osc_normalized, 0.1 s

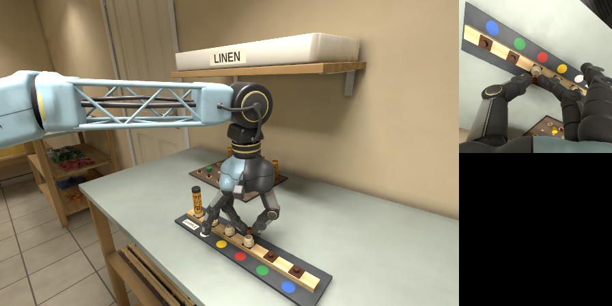R 618 -109 76, 1 0 -100, -67 74 -1, 8, tips 0 -18 176, 30 94 176, 0 13 178, -30 96 176. Camera 358 -481 416, 48 81 -33, 85 -52 -5

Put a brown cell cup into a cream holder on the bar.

[-0.004, 0.002, 0.001, 0.000, 0.000, 0.000, 1.00, 0.000, 0.000, 0.000, 0.000, 0.000, 0.000, 0.000, 0.000, 0.000, 0.000, 0.000, 0.000]
